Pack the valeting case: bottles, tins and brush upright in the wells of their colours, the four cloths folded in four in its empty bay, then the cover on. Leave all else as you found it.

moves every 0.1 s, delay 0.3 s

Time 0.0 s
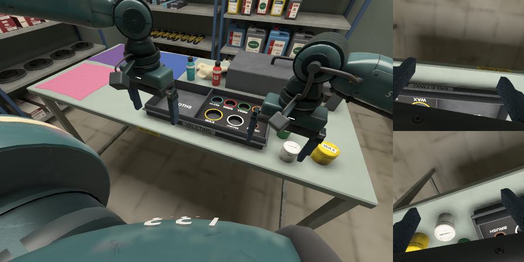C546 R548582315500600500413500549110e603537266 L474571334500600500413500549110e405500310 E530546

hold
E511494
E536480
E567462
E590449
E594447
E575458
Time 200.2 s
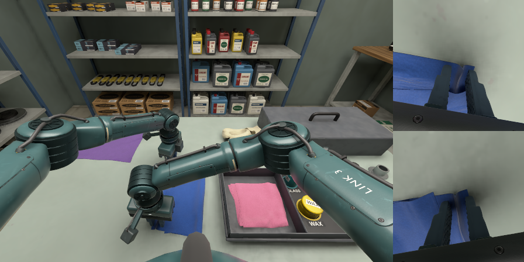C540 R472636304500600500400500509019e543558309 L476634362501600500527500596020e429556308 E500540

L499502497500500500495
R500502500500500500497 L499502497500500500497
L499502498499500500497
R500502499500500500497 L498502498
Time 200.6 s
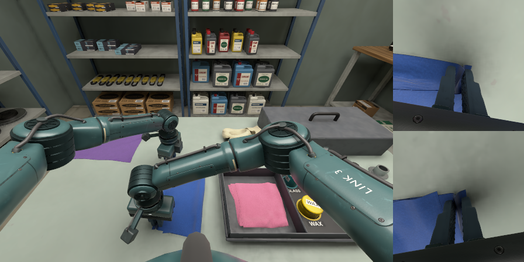C540 R472636304500600500400500509010e543558309 L476634361501600500527499596008e428556308 E500540

L499502497500500500497
hold
hold
L499502499500500501504
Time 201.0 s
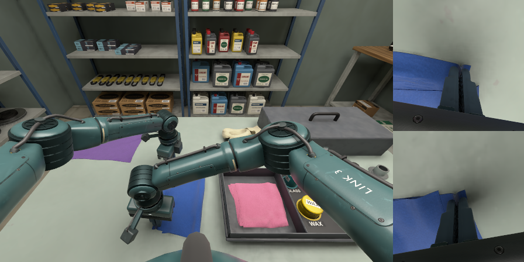C540 R472636303500600501400500509002e543558309 L476634360501600500527500596003e427556308 E500540

R501502500499500500504
hold
L500502500499500500500
hold
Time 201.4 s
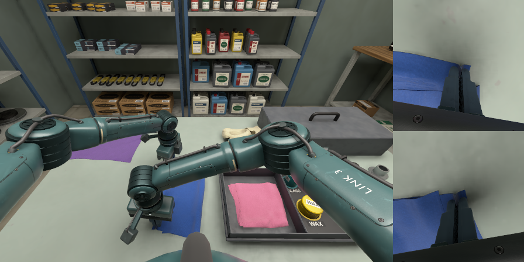C540 R472636303500600501400500509002e543558309 L476634360500600501527499596003e426556308 E500540

hold
hold
R501498500 L500495500
R503493500 L500487500500499500500
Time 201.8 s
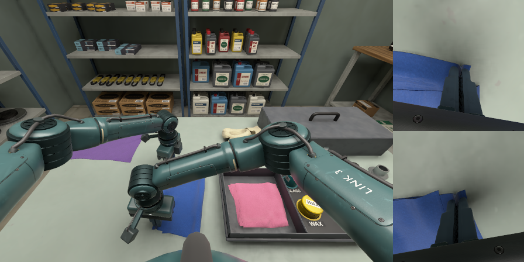C540 R472636304500600500400500509002e543558309 L476634360500600500527500596003e427556308 E500540

R505485501500499500500e506487504 L501477500
R506478502501498500500 L502470500500498500500e497481503
R507473502500498500500 L502465501500498500500
R507470502500498500500 L503463501500497500500
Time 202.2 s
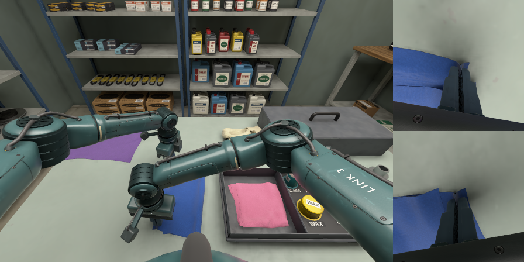C540 R473633303500600500400500509002e544555309 L476629360500600500526500597003e425553308 E500540

R507470502500497499500 L502462501500497500500
R507469502500497499500 L502461502500497500500
R508469502500497500500 L501461502500497500500
R508469502500496500500e507492501 L500461502500496500500e500479500
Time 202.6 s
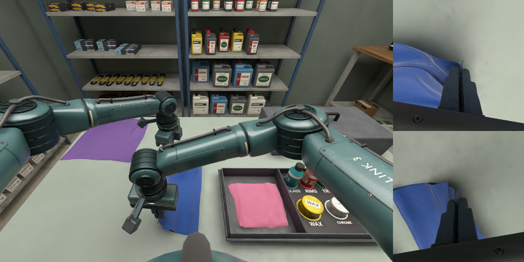C540 R476621304500600500400500505002e548548311 L477613360500600500522500598003e423545309 E500540

R508467503500494500500e510480501 L498460503500494500500e499478499
R509465504500493500500 L495458504500492500500e498480498
R510463504500492499500 L494458503500492500500e500480499
R510462504500492499500 L494460503500492500500e500480498
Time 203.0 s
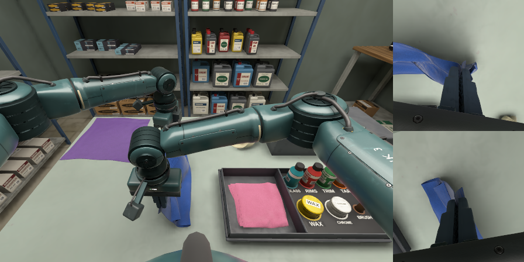C540 R479606305500600500400500499002e553541312 L477596361500600500516500599003e423536308 E500540

R509461505500492500500 L494461504500492500500e502480498
R509461506500492500500 L494461504500492500500
R509463509500492500500 L494462506500492500500
R510465512500492500500 L493465509500491500500
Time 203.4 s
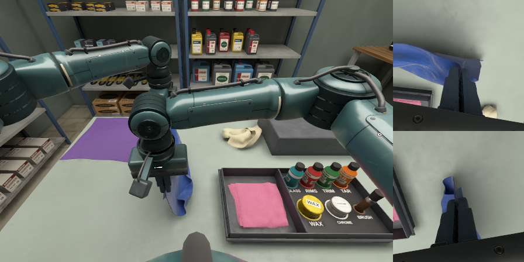C540 R483590308500600501401500487002e558531312 L474578362500600500504500600003e423527307 E500540

R511475512500489499500 L492475508500489500500
R513486512500487499500 L490486504500487501500
R513492512500487500500 L488491503500486500500
R513492513500487500500 L488492503500486500500
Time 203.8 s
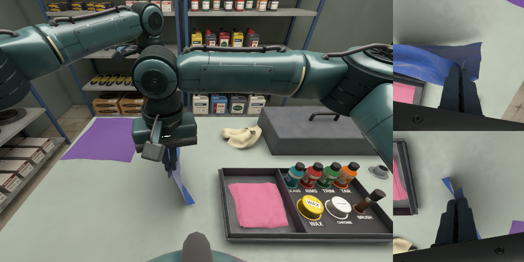C540 R487575312500600501404500473002e562525311 L471564365500600500491500600003e425521307 E500540

R513493515500486499500 L489493503500486500500
R513493516500486499500 L490493502500486500500
R512493517500486500500 L490493502500486500500
R512494518500486500500 L490494503500486500500e498494497
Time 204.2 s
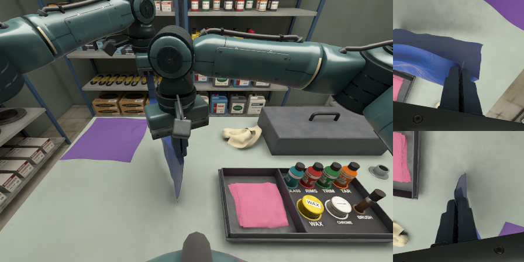C540 R493571318500600500411500454002e567525310 L466560366500600500470500595003e424520306 E500540

R512494519501486500500 L490495503500486500500
R511495519501486500500 L491494502500486500500
R510495520500486500500 L492495501500487500500
R510496521500486499500 L492496501501487500500
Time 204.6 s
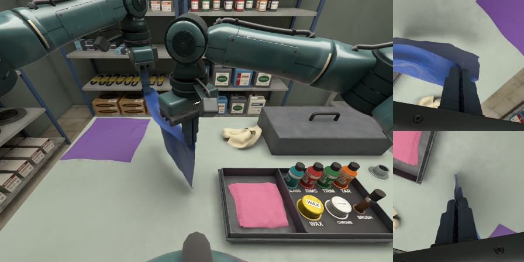C540 R498569326500600500423500437002e571525310 L462557367500600500450500587003e423518305 E500540

R509496521501486499500 L492497501501486500500
R509496522501486500500e502497499 L493497501500486500500
R508497523501486500500 L494497501500486500500
R508498525502487500500 L495498502502486500500
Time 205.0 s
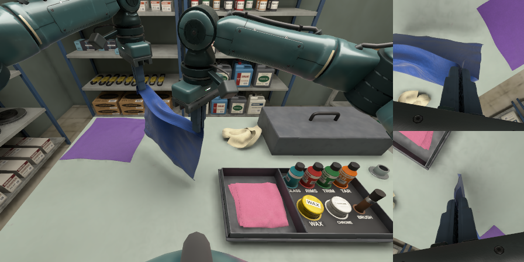C540 R503567334500600500438501422002e572526310 L458555368500600500434500575003e421517304 E500540

R507499526503487499500 L494499503503487500500
R506499527503486499500 L495499504503487499500
R505501528504486499500 L496500505504487499500
R505502529504487499500 L497501505504487500500
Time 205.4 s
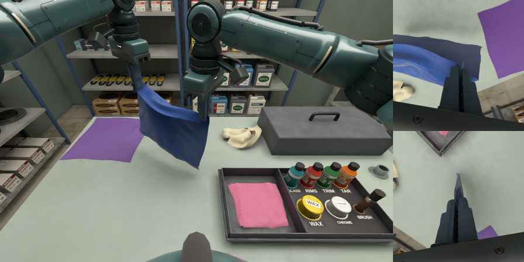C540 R506566345500600503455502411002e571525310 L456554368500600502420499560003e420516304 E500540

R504502529504487499500 L497503504504487499500e494497497
R503502529504486499500 L497503504504487499500
R502503528504487499500 L498503504504487498500
R502503526504488499500 L499503503503488498500
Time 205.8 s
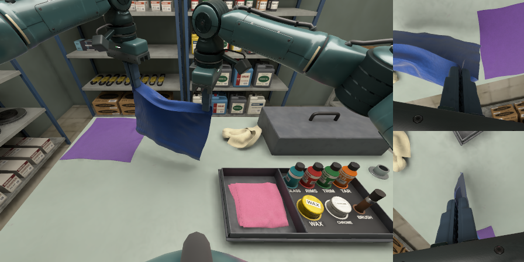C540 R508566357500600507474507404002e568526310 L454555370500600508410497542003e417516303 E500540

R502503522503490499500 L499503503502490499500
R501502518503492499500 L500502502502492499500
R500501513502494499500 L500501501502494499500
R500501508501496499500 L500500501
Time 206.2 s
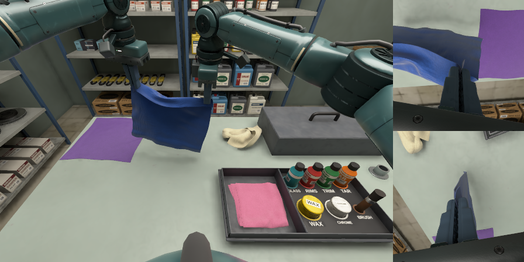C540 R509568369500599512491512401002e563527311 L454556372500599512403497526003e416516302 E500540

L500500501501499500500
R500500501 L501500500500499500500
L500500500
hold
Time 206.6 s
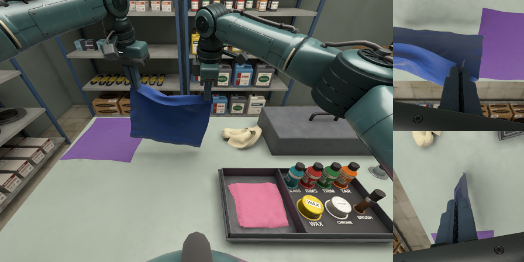C540 R509568373500599514498514401002e560527311 L454557373500599514402497520003e415517302 E500540

hold
hold
hold
hold
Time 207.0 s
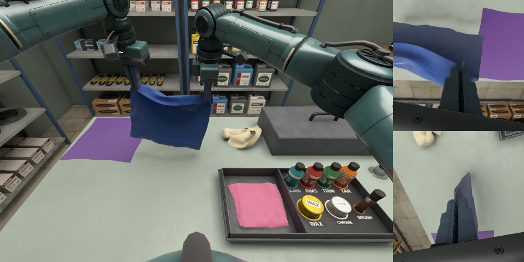C540 R509568373500599514497514401002e560527311 L454557373500599514402498519003e415517302 E500540

hold
hold
hold
hold
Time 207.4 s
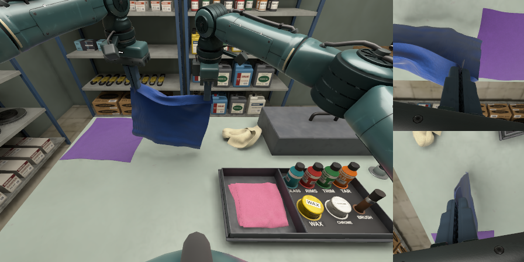C540 R509568373500599514497514401002e560527311 L454557373500599514402497519003e415517302 E500540

hold
hold
hold
hold
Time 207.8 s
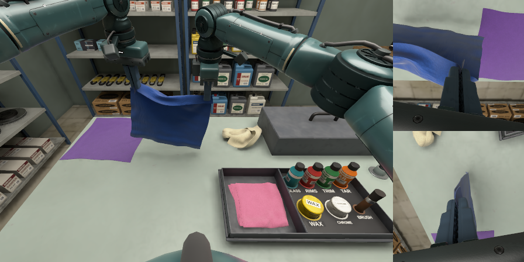C540 R509568373500599514497514401002e560527311 L454557373500599514402497519003e415517302 E500540

hold
hold
hold
hold
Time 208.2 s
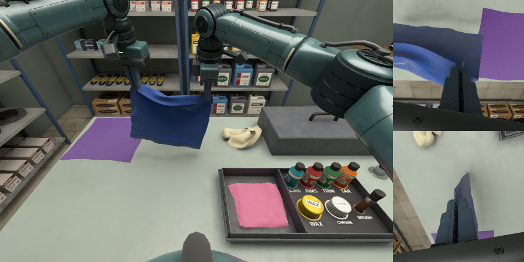C540 R509568373500599514497514401002e560527311 L454557373500599514402497519003e415517302 E500540

hold
hold
hold
R500504496 L500504495
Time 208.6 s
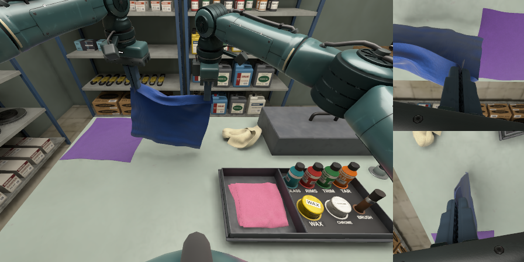C540 R509568373500599514497514401002e560527311 L454557373500599514402497519003e415517302 E500540

R500509490e511501500 L500509490
R500514485499499500500 L500515484499499500500
R500516481 L500519480
R500519479 L501522478499499500500
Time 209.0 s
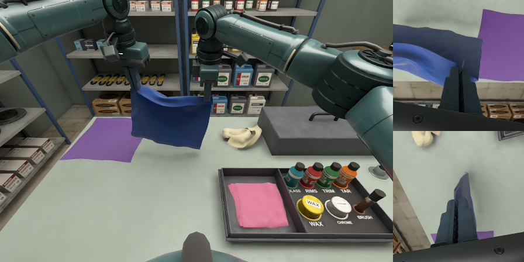C540 R509570371501599514497514401002e562527311 L454558370500599514402497519003e413517301 E500540

R500519479498500500500 L501522476498499500500e483505492
R500519480 L500521476498498499500e484504492
R501518480 L500521477
R500519480499499501500 L500522477499499500500
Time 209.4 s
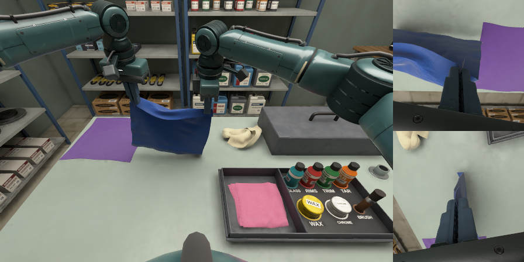C540 R509578362500599512498512401002e569531311 L454567361499599512402497518003e405520298 E500540

R500519480498499501500 L500521477498499500500
R501518480498500500500 L501521477
R500518480 L501522477498499500500
R500519480498500500500 L500522477499498500500
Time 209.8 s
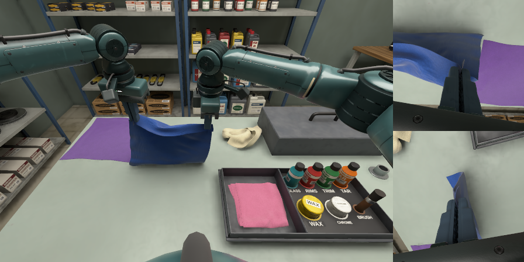C540 R510586353500599511499511401002e575536310 L454577351499599511401498516003e399523295 E500540

R500519479e507506498 L500522477499498499500e490505493
R500519479 L500521476498499499500
R500518480499499500500 L500520476498499500500
R500519480498499500500 L501521477
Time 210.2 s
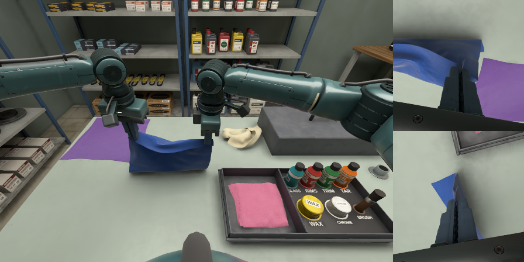C540 R510594344500600509498509400002e578539310 L454586341500600509401498513003e394526292 E500540

R500519480498500500500 L501522477499499500500
R501519480498500500500 L500522476498499499500
R501518480 L500521477498499499500
R500518479499499500500 L500521477499498500500
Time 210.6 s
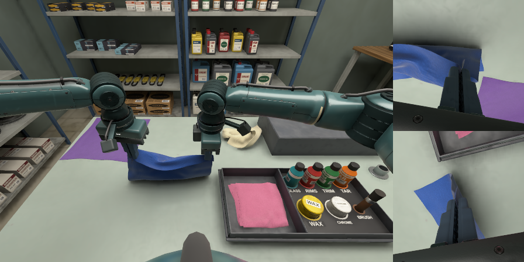C540 R510602336500600507499507400002e581543309 L454596331499600507401498512003e391530290 E500540

R500519480499499500500 L500522477499498500500
R500519480498500500500 L500521477
R500519480 L500521477498499500500e496506497
R500519479499500500500 L501521477
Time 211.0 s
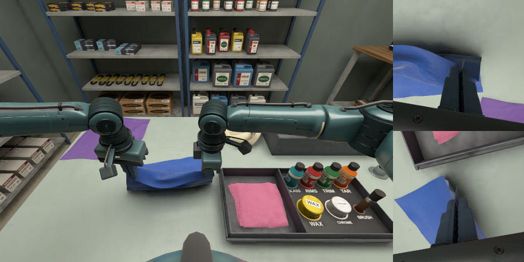C540 R510610327500600505500505400002e583548308 L454605321500600505400499510003e388534287 E500540

R500518480499500500500 L501521477499499500500
R500518480498499500500e501509498 L500521476499498500500
R500518480e501509498 L500522476498498500500
R500519480499500500500e501509498 L501521477
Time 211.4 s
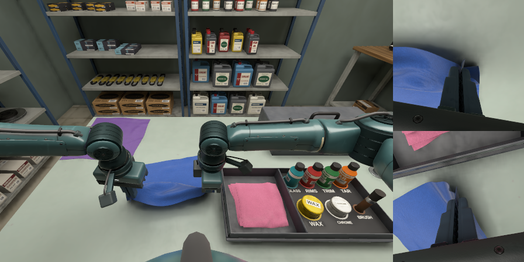C540 R510618318500600504500504400002e584553307 L455614311499600503400499508003e387538286 E500540

R500519479498500500500 L501521477499499499500
R500518480 L500521477499499499500
R500517482 L500520478499499500500
R500514489499500501500 L500516486499499500500
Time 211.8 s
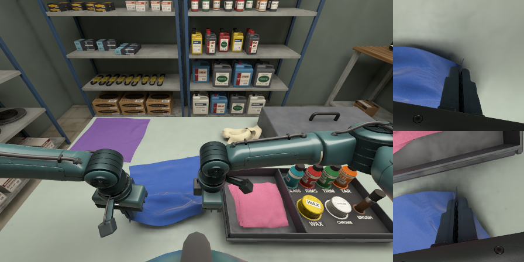C540 R510627309500600501500501400002e584557306 L455624301500600501400500506003e386543286 E500540

R500511496 L500512494
R501508502 L500509500
R500507505 L500507504
R500508506 L500507505
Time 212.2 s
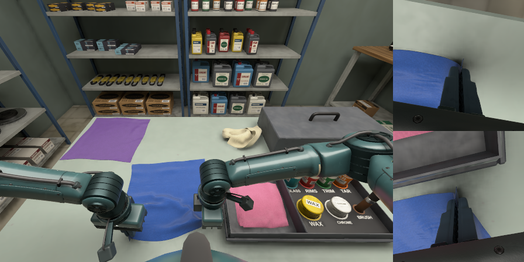C540 R510633304499600500500500400002e584561305 L455631295500600500400500505003e386548285 E500540

R500507505 L500507505
R500503503
hold
hold
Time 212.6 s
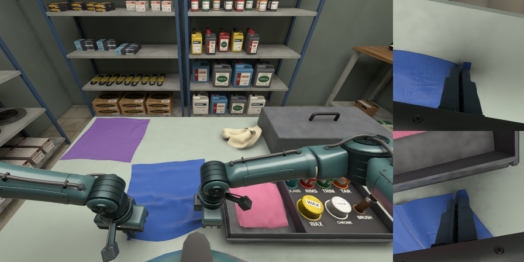C540 R510636306499600500500500400002e583562304 L455634296500600500400500505003e387549286 E500540

R500501497 L500500498
R500501493 L500501495e500497501
R500501491 L500501493e500497501
R500501491 L500500493e499501499
R500502491 L500501493
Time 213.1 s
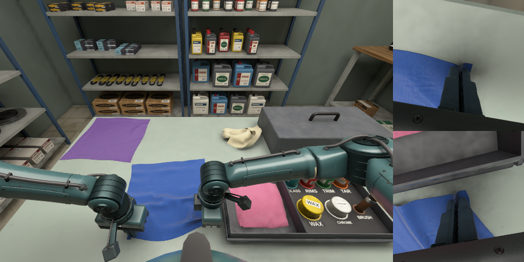C540 R510636305499600500501500400002e583563304 L455635296500600500400500505003e387549286 E500540

R501502491500500499510 L500501493500500500510
R501502493500500500507 L498501495500500500507
R500502494500500500514 L496501498500500500511
R500502495 L496501500
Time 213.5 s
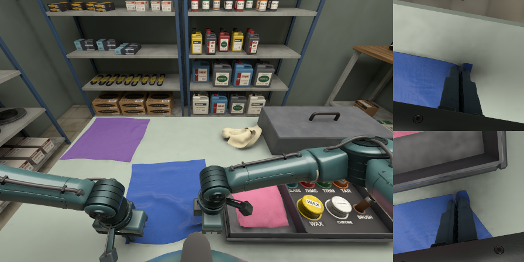C540 R510636302499600501500501400002e583563304 L455634293500600500400500505003e387549285 E500540

R500502495499500500510 L496501501499500500515
R500502495 L495501500
R500502495500500500507 L495501500500500500507
R500502495 L495501500
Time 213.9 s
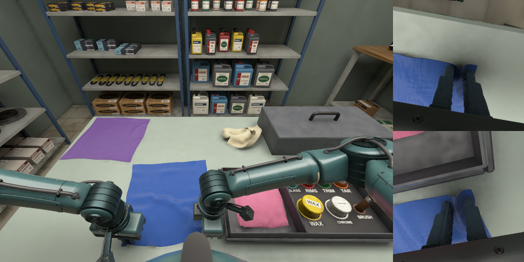C540 R510636300500600501500501400021e583564304 L454634292500600500400500505021e385549284 E500540

R500502495500500500508 L496501501500500500507
R500502495 L496501501
R501502495499500500507 L495501500500500500508
R501502495 L495501500
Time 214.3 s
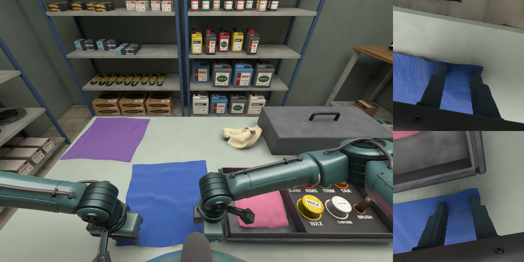C540 R510636298500600501500501400035e583564304 L452634292500600500400500505036e384549282 E500540

R500502496 L496501500
R500502497
L499500500
R500499499 L500498501
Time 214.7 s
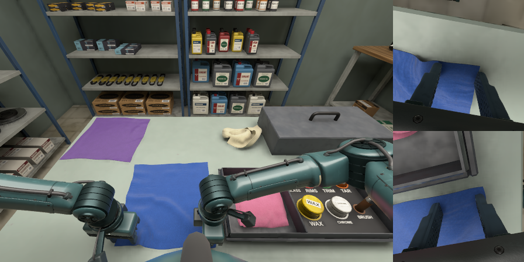C540 R510636296499600500500500400045e583564304 L450634292500600500400500505046e382548281 E500540

R500496500 L500495501
R500490501 L500489501
R500486500e500489503 L500486500
R500486499 L500486500
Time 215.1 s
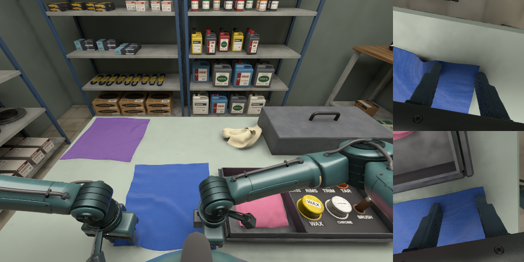C540 R510635295500600500501500400046e583564304 L449634292500600500400500505046e382548280 E500540

R500488500 L500488500
R501493500 L500493500
L500498500
R500500500
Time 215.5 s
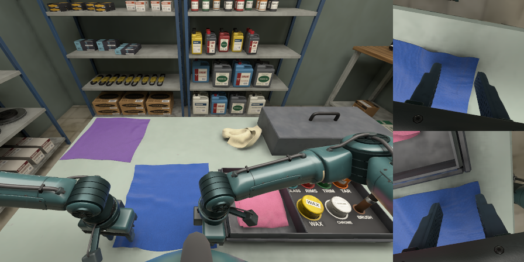C540 R510630295499600500500500400046e584561305 L449629292500600500400500505046e381545279 E500540

hold
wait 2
R499500500500502500500 L503500506
R497499500500505500500 L506500514
R495498500500509500500 L510499526500499501500
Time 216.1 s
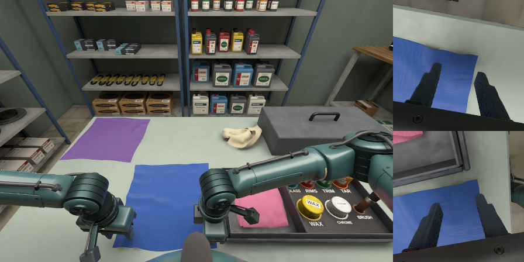C540 R510629295500600500500500400046e584560305 L449627292500600500400500505046e381545279 E500540

R494497500500513500500 L514499535500498501500e519496523
R493496501500515500500 L517499541500498500500e521495524
R492495501500516500500 L518498544e523497523
R491496500500517500500 L519498545501499500500e524499522
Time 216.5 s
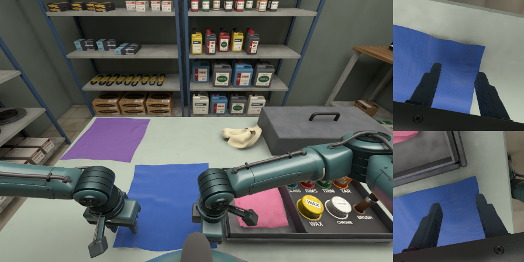C540 R509628295500600500491500400046e582561305 L453627300499600500400499504046e386544286 E500540

R492496499500517500500 L519498544501498500503e526501521
R492497499500516500500 L518498544e526502519
R490497499500516500500 L518498545500498500500e527501518
R489498499500516500500 L518499545
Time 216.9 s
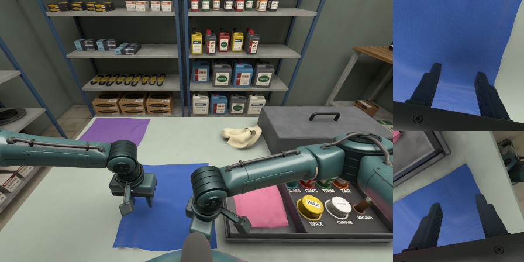C540 R505626295500600500466500406046e579563306 L460626319500600500400500502046e397544296 E500540

R488499499500517500500 L518499544501498500500
R487499498500517500500 L517499543
R486500497500516500503 L516499540501498500500
R485501497500516500500 L513502532
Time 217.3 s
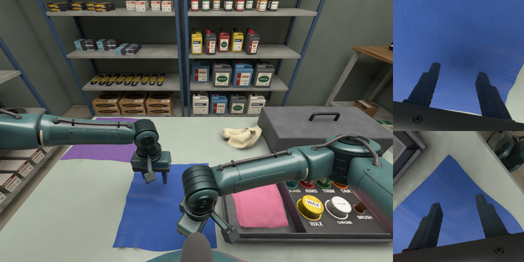C540 R501625295500600501444501417046e574565306 L468625338500600499400500499049e410545303 E500540

R485501497500516501500 L509506522
R486500498500516501500 L504511511
R486501497500517500500 L501512504
R485501497500517500500 L499508501
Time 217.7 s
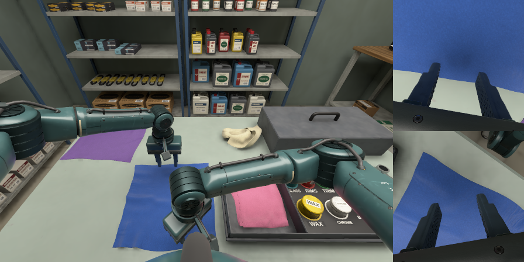C540 R495625294501600501425501433049e568568306 L475626354500600499400500497049e421549308 E500540

R486501497500516500500
R486501498500516500500
R486500497500516501500e486503499
R486500497500516501500
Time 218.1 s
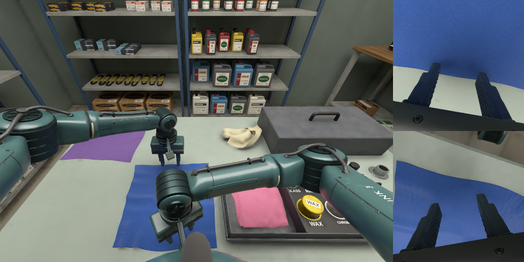C540 R489626293501600501411501454049e561572305 L475630356500600500400500497049e423551308 E500540

R486501498500516500500
R488502498499516500500
R490503498500514500500
R492505499500510500500
